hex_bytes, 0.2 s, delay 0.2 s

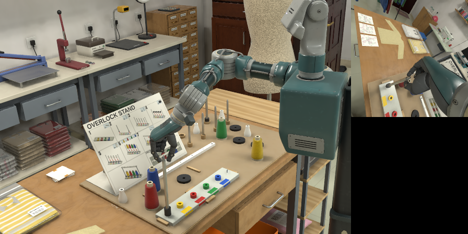R -77 686 1230, 0 100 0, -100 0 -5, 6, tips 15 31 123, 16 61 124, 6 44 73, -10 40 65, -21 39 59. Base. Camera 941, -2 40 92, 100 6 0

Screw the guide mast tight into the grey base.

7FF7FF810800800800FEB80C8627E780E79A7DB8037FF7EA8018057DB8008007E7800800800
